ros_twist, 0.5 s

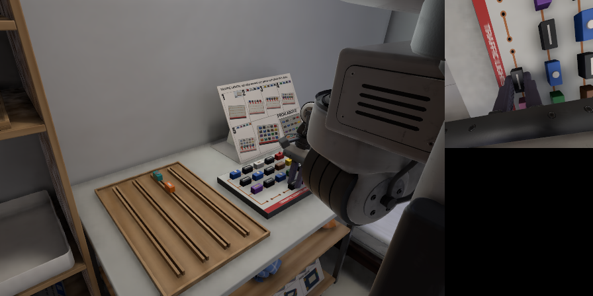R 521 -282 43, 0 20 -98, 100 -1 0, 17. Base. Camera 96 345 522, 70 -56 -45, -61 -79 2

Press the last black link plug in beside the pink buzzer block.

twist: {linear: {x: 0.000, y: 0.000, z: 0.000}, angular: {x: 0.01, y: -0.01, z: 0.00}}
gripper: {position: 0.032}
cmd_vel: {linear: {x: 0.000, y: 0.000}, angular: {z: 0.000}}
